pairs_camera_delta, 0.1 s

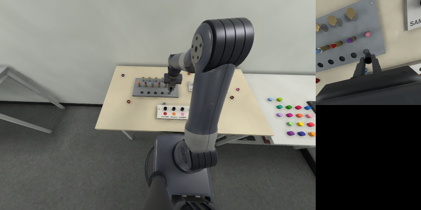R 93 -117 744, 0 50 87, 100 4 -2, 21. Base. Camera 664, 0 -50 -87

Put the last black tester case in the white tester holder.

position x=+30 y=+11 z=-27 rotation rx=-0.2 ry=+0.0 rz=+0.0 grip=-21 | base forward=+0 left=+0 turn_left=+0.0
